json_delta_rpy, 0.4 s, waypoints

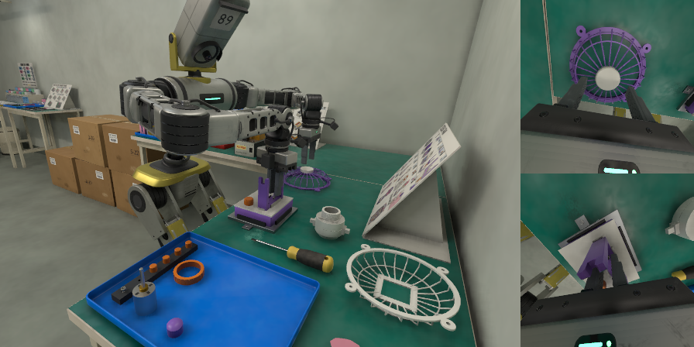R 375 -50 78, 0 0 -100, 97 -25 0, 15. L 357 265 98, 0 0 -100, -1 -100 0, 70. Base. Camera 690 -695 375, -47 82 -33, 86 50 3

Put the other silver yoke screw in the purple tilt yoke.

{"right": {"position": {"x": -0.5, "y": -2.0, "z": 75.7}, "rotation": {"roll": -0.4, "pitch": 0.0, "yaw": 0.0}, "grip": 0.19}, "left": {"position": {"x": 0.0, "y": -0.3, "z": 0.4}}, "base": {"forward": -0.1, "left": 0.0, "turn_left": 0.0}}
